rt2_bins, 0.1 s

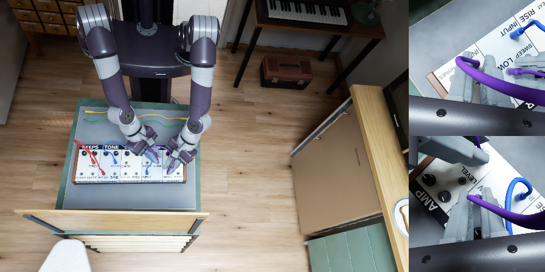R 530 73 100, 30 48 -82, 85 -53 -1, 15. L 571 124 103, 40 -37 -83, -68 -74 0, 15. Base. Camera 925 106 1111, -43 13 -89, 1 99 14

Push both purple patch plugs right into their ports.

0 128 128 128 128 128 128 255 128 128 128 128 128 128 255 128 128 128
